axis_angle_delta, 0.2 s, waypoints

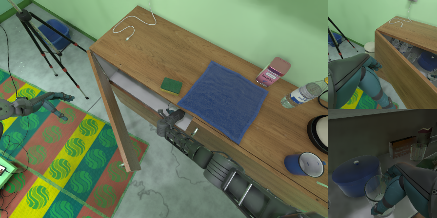R 559 -97 69, 65 11 -75, 16 -99 0, 70, tips 15 1 126, 21 86 126, 4 86 126, -13 81 122. L 496 408 338, -17 -58 -80, -97 -6 25, 96, tips 15 12 123, 21 -106 124, 4 -106 125, -13 -107 122. Base. Camera 216 -4 963, 36 -3 -93, -7 -100 0

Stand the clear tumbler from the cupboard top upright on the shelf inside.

right position: 0.0 0.0 -0.7; rotation: 0.24 0.63 0.74 0.1; gripper: 5.5; thumb: 0.1 3.3 0.0; index: -0.1 -2.7 -0.4; middle: 0.0 -1.6 -0.3; ring: 0.1 -0.4 0.0
left position: 0.0 0.0 0.0
base: 0.0 0.0 0.0
